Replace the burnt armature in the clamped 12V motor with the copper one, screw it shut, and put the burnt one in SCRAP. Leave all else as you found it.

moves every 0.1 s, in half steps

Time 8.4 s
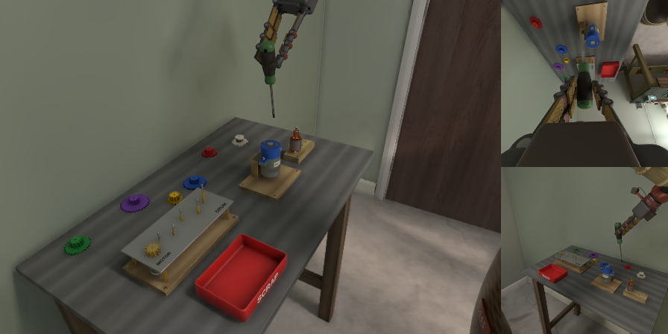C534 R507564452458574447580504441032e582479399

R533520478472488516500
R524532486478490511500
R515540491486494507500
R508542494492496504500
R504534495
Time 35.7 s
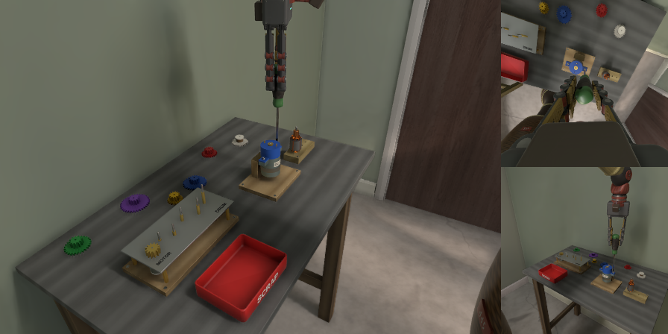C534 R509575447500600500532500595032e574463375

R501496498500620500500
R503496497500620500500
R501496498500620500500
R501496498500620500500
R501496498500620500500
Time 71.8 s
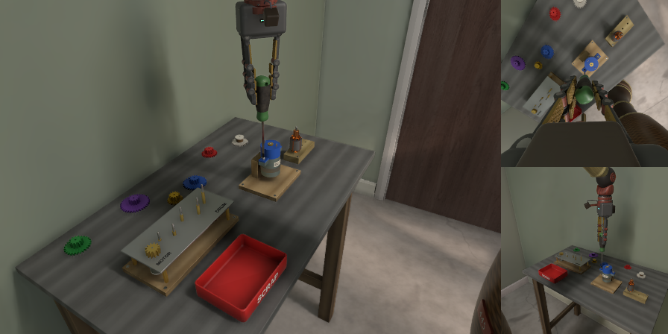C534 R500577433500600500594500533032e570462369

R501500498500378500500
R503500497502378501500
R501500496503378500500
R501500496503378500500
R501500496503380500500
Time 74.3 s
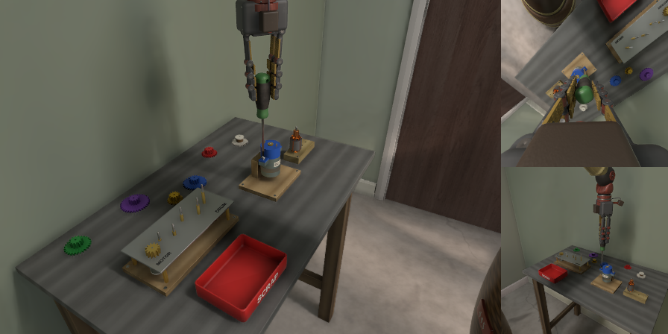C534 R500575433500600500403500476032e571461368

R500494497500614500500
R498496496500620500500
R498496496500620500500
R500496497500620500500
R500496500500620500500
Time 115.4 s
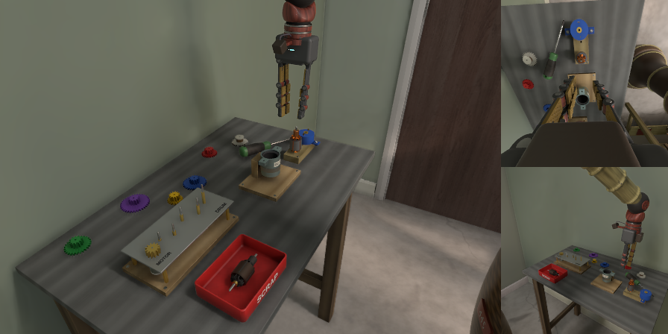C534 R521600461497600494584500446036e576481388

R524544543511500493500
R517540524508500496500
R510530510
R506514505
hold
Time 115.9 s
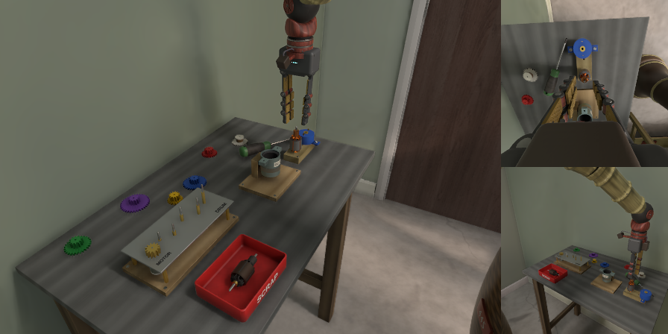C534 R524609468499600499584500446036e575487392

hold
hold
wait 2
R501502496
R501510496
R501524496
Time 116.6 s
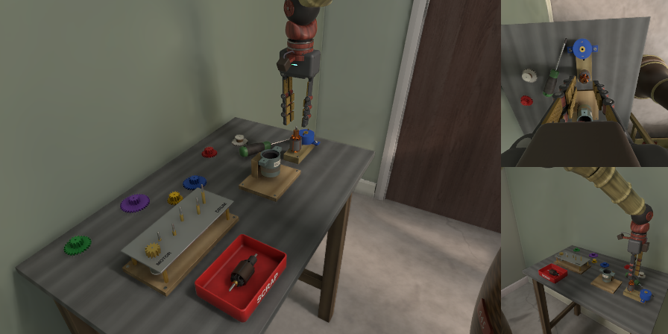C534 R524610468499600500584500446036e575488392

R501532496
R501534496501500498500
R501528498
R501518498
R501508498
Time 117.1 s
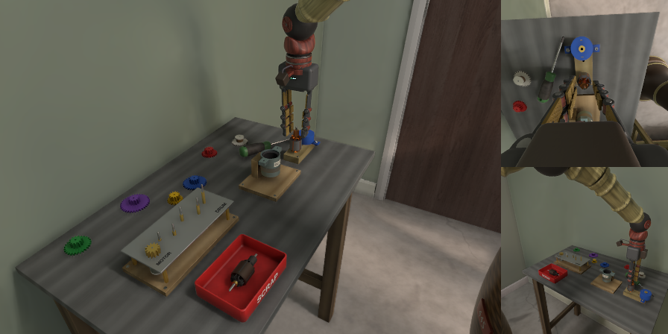C534 R524618468500600500584500446036e573492394

hold
hold
R503496497500500500464
hold
hold
hold
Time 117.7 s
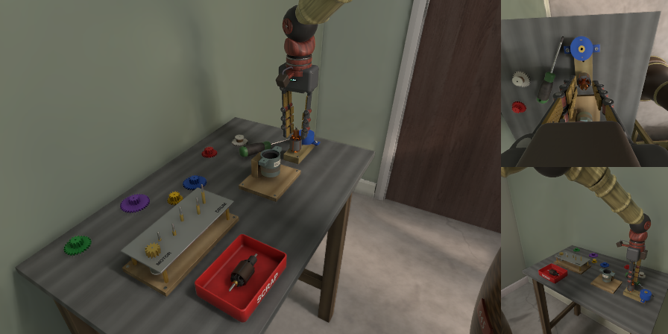C534 R524619468500600500584500446032e573493394

hold
hold
hold
hold
hold
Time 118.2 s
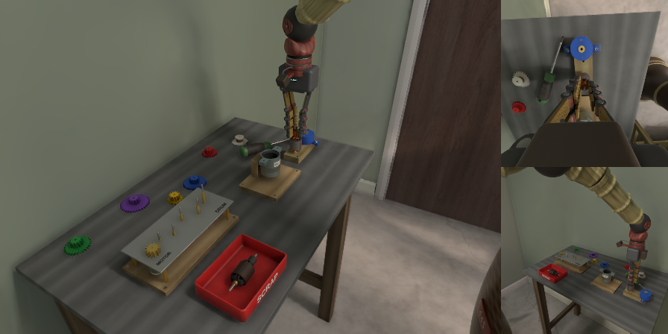C534 R524619468500600500584500446014e573493394

hold
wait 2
R500492497
R500488497
R501478498
R503468497
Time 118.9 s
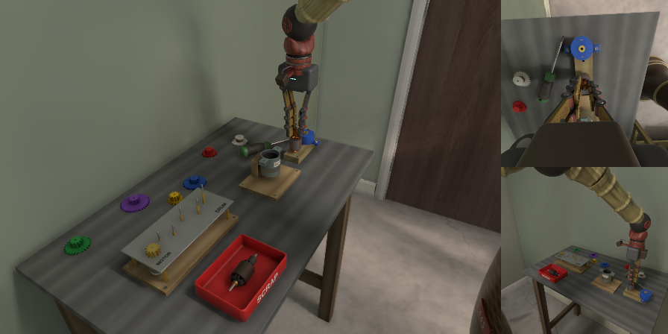C534 R524618468500600500584500446014e573492394

R503452497
R501436498
R501420498
R500410497
R496412489
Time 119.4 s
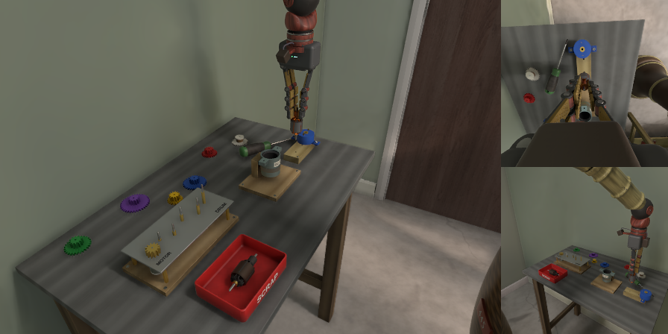C534 R524602468500600500584500446014e576483390

R488418480
R475438461
R463458441
R448478418
R440490409
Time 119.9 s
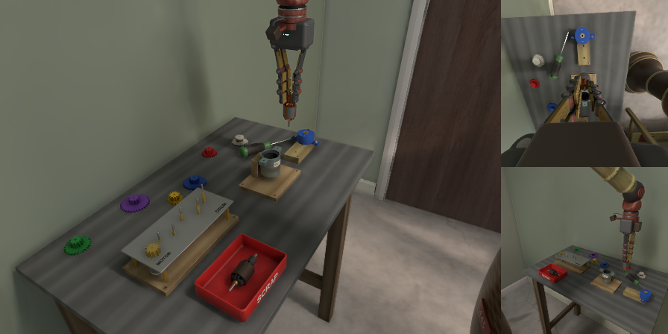C534 R517589457500600500584500446014e575474382

R441500411
R450508423
R466520444
R480530465
R493536484
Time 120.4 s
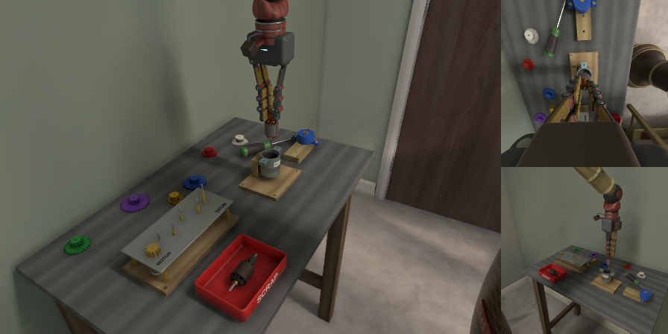C534 R506593441501600500584500446014e569474375

R498536493
R501526496
R503516497
R503502497
hold
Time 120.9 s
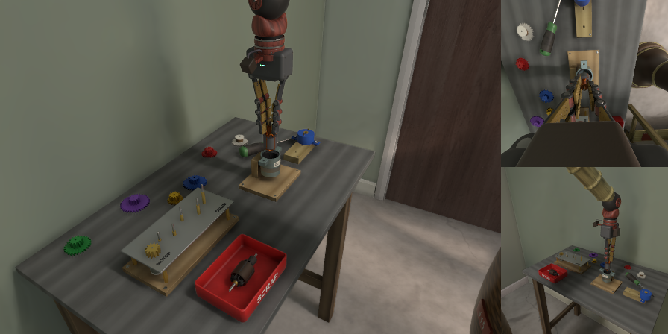C534 R505601440500600500584500446014e568477376

hold
hold
R500502497
R500508497
R501522496
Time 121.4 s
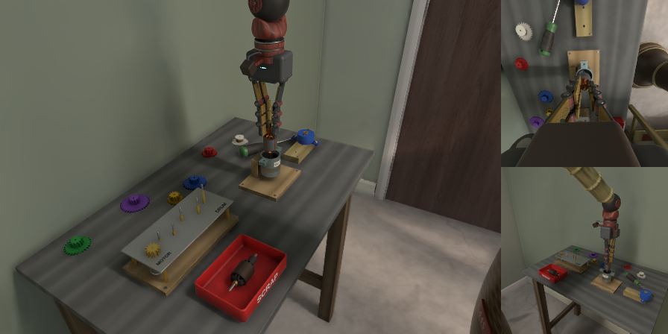C534 R505602440500600500584500446014e567477376

R503532497
R503542497
R501540498
R501530498500500500500
R503520497
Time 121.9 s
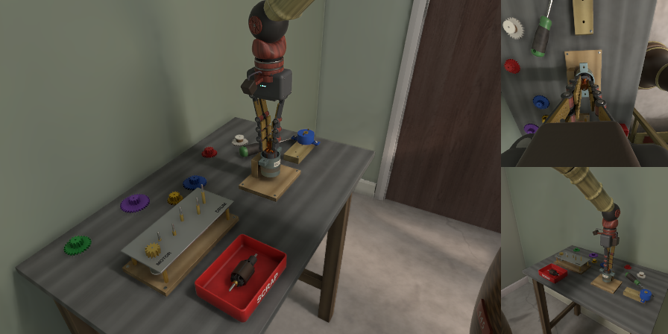C534 R505612440501600499584499446014e565482378

R501514498
R501512498
R501508498
R503504497
hold
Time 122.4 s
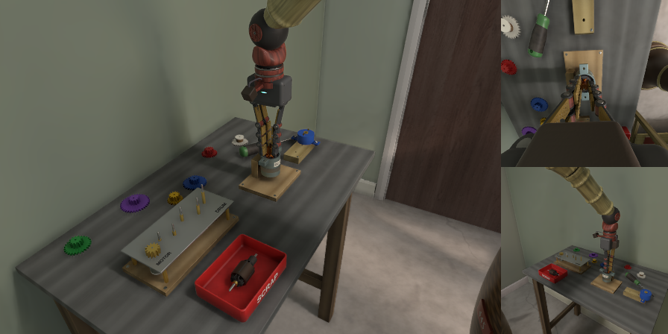C534 R505615440501600499584499446014e564485379

hold
R501498496500500500520
hold
hold
R501498498
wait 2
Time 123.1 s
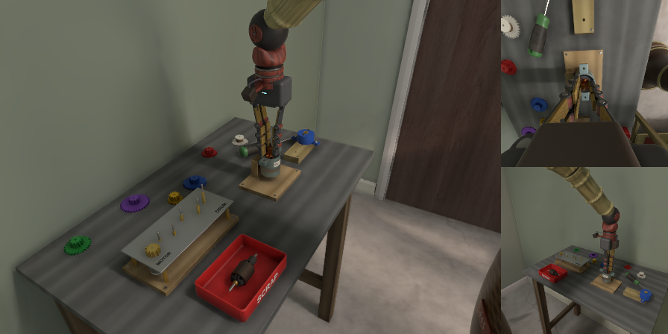C534 R505616440501600499584499446021e564485379

hold
hold
hold
hold
R501492496
R503482497
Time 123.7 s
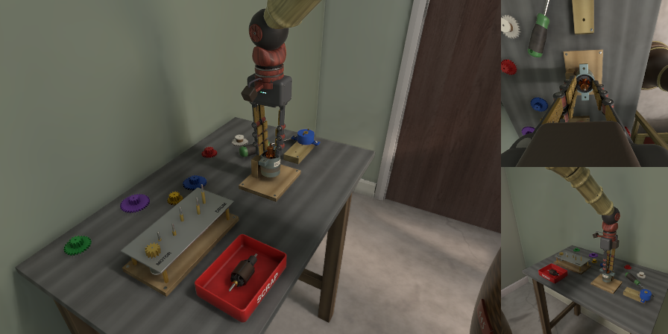C534 R505615440501600499584499446034e564485379

R503466500500498500530
R503448503500496500500
R510442513498484499500
R520448529495468496500
R535468552491446492500
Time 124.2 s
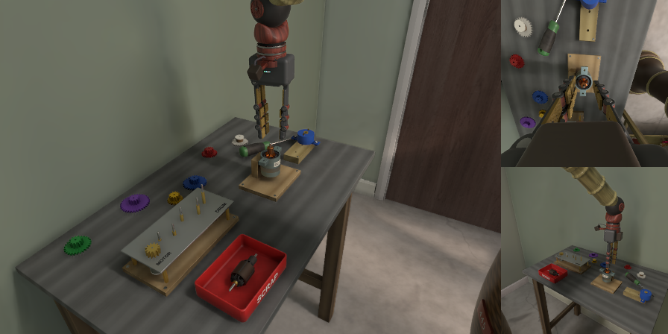C534 R507604444502600498591497460040e567480379

R548490573488426490500
R555504587485412490500
R560512594482406490500
R560510594481406492500
R561512589478406495500
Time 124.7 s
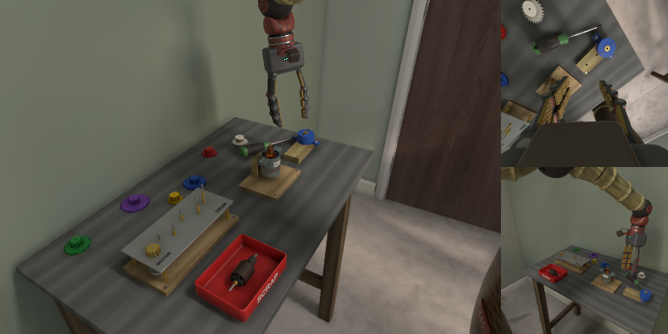C534 R520606465514598490595489528064e567493395

R558520584477412497500
R552532576478422498500
R541544560481436498500
R530550543486454499500
R521546525493470499500
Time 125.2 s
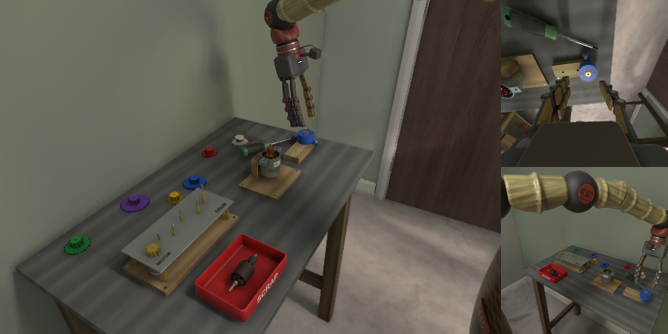C534 R531615483524595483561499579064e568516409

R513532513497482500500
R505514504500490500500
hold
hold
hold
hold
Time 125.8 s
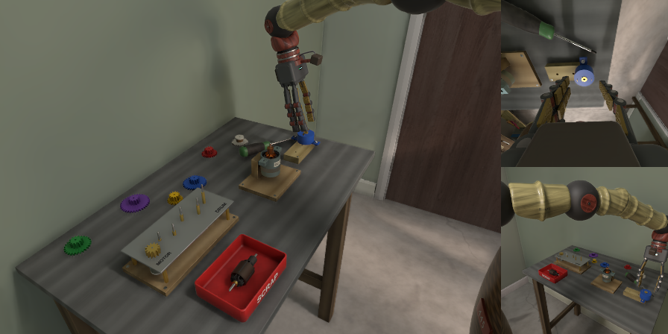C534 R533620485526595483554500584064e567522410

hold
R504496495
hold
R502494494
hold
hold
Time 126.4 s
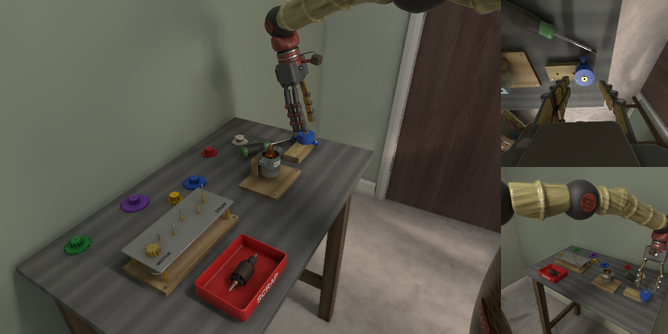C534 R533620485526595483554500584064e567521410

R503496497
R503498497
R503502497
R504508495
R504522495
R504532495
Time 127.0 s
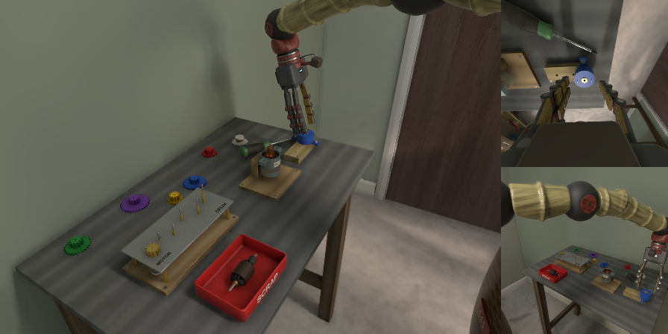C534 R533622485526595483554500584064e567523411

R504536495
R503528497
R504518495
R503508497
hold
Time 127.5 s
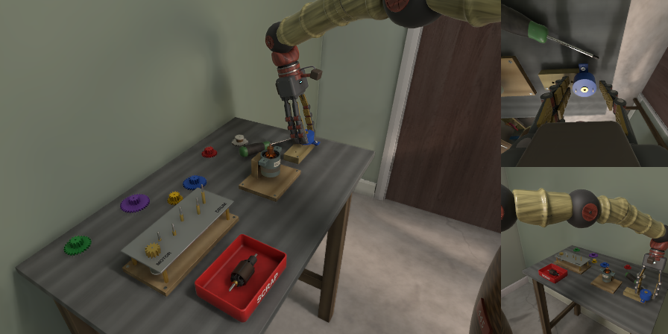C534 R533630485526595483554500584064e567528411

hold
hold
R501496496500500500460
R501496496500500500460
R502496494500500500460
R504496495
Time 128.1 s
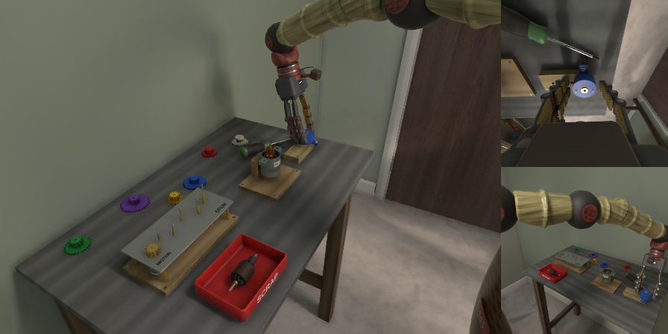C534 R533630485526595483554500584063e567528411

R504494495500500500460
R503494497500500500460
R503496497500500500460
R503496497500500500490
R501496496500500500490
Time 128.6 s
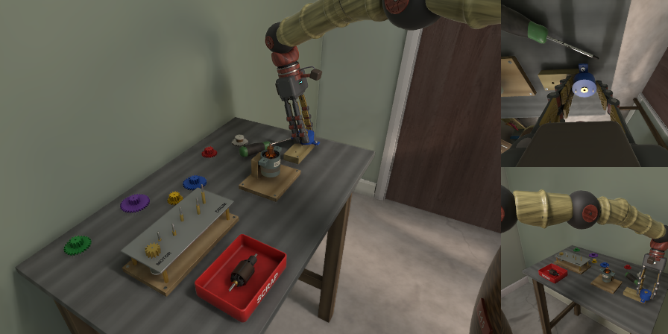C534 R533630485526595483554500584048e567528411

R501496496502500501490
hold
Re497534500
R503496497
R503496497500500500500
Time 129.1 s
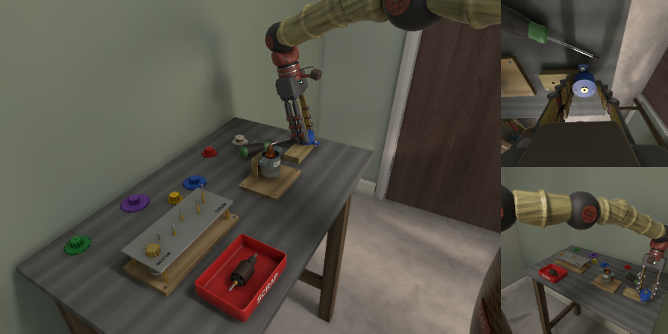C534 R533630485526595483554500584048e567529411

hold
hold
hold
R503492497
R503488497
R502476494500502500500
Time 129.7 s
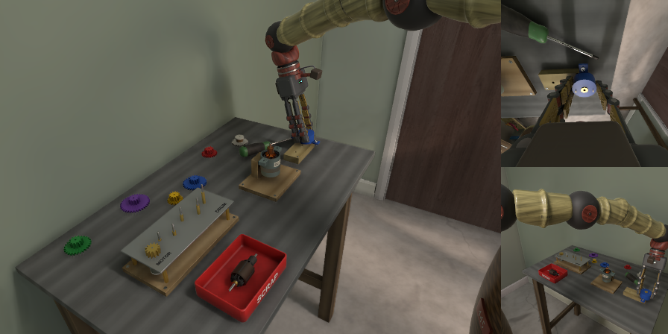C534 R533629485526595483554500584048e567528411

R499462492500506500500
R496440489500512500500
R494422485500518500500
R492408481500524500500
R489404475500530500500
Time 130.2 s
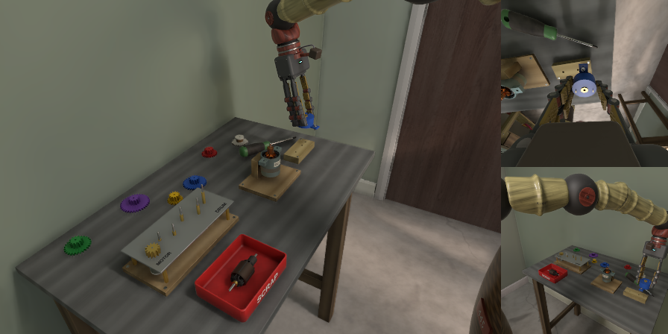C534 R531613482523595480566500576048e568518409

R482418465500540500500
R476434454500548500500
R469460441498556499500
R462472433497564500500
R459484427497568500500
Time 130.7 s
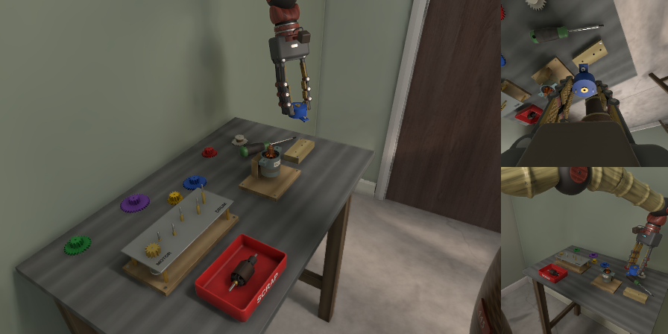C534 R523601469512595471593500538048e569504405

R457484426499570502500
R457486423500572500500
R457486423500572500500
R457486423500570500500
R459488427500568503500
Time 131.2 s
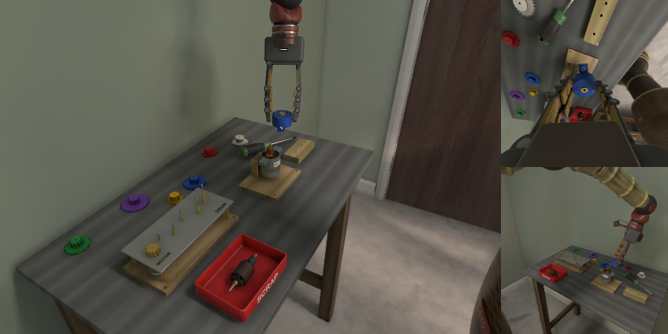C534 R512599451494595470597499477048e571489395

R464494434500562503500
R470504445499552502500
R481520461500534500500
R488534477500520500500
R496538489
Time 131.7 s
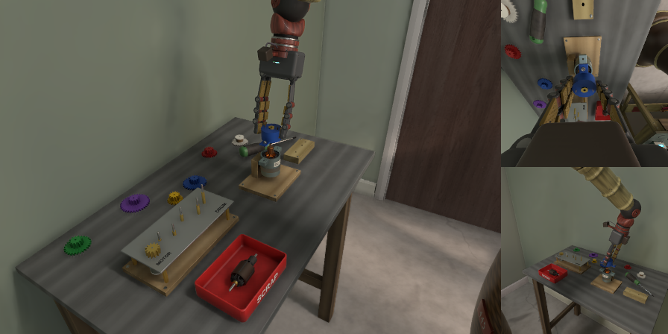C534 R506604441484595474584500446048e572482387

R501536496
R501528498
R503520497
R501512496500500500500
R503506497
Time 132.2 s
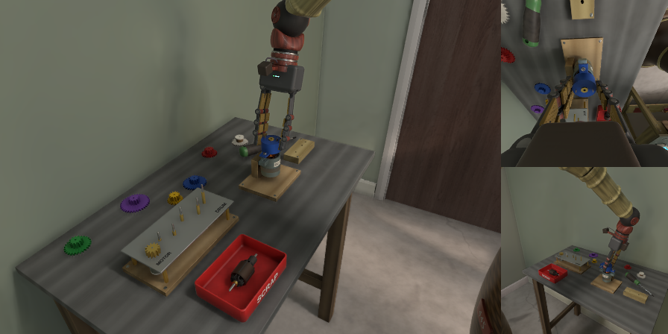C534 R506611441483595474584500446048e570486389

hold
hold
hold
R498496499500504500500
R498498499499506502500
R498500499
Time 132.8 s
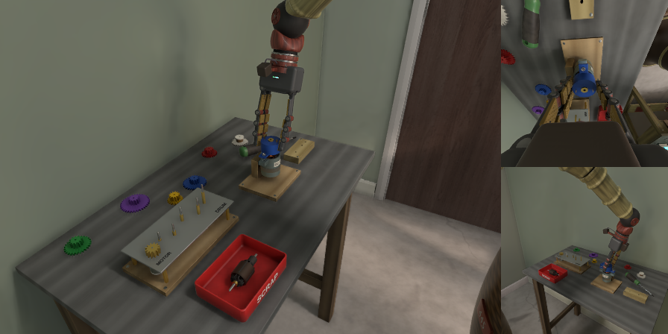C534 R505611441483595474583500444048e570486389

hold
R500498497
R501498496
R503500497
Re498520496
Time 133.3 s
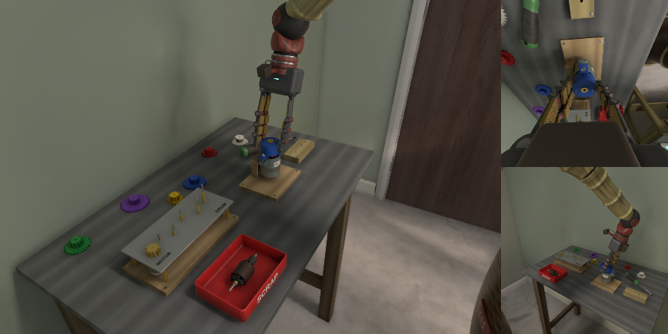C534 R505612441482595474583500444048e570487389

R501498498
R503496497500498500500
hold
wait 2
R500496497
R500496497502502501500
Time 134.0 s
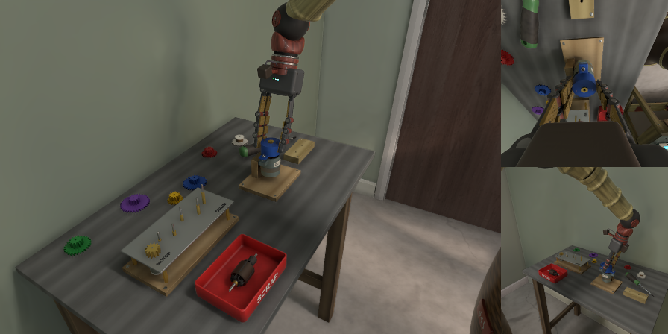C534 R506612441482595473583500445048e570488389

R500498497
hold
hold
R501498498
hold
